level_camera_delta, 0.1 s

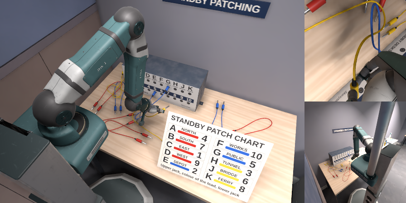R 19 848 660, 88 46 10, -39 61 68, 3, tips 18 33 106, 18 58 109, 7 45 62. Base. Camera 963, -3 76 65, 100 5 0

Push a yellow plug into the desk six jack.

R467500529484471494497t502521487i505478483m500500500 B500500500
